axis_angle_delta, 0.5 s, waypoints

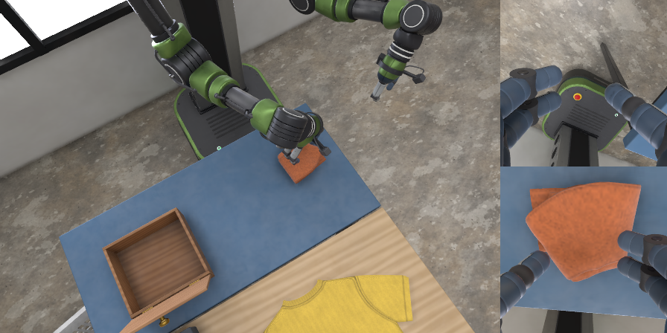R 570 22 894, 0 0 -100, 24 -97 0, 54, tips 0 -36 146, 12 35 147, -12 35 147. L 532 302 913, 0 0 -100, 40 -92 0, 34, tips 0 26 146, 12 -25 146, -12 -25 146. Base. Camera 913 -256 1882, -35 12 -93, 47 88 -7

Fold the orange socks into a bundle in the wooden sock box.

right position: -0.3 0.1 -4.4; rotation: -0.56 -0.80 0.21 0.2; gripper: 12.6; thumb: 0.0 -3.7 0.0; index: 0.0 3.8 0.0; middle: 0.0 3.8 -0.1
left position: 0.0 0.1 0.0; gripper: 3.4; thumb: 0.0 0.0 0.0; index: 0.0 0.0 0.0; middle: 0.0 0.0 0.0
base: -0.1 0.1 0.0
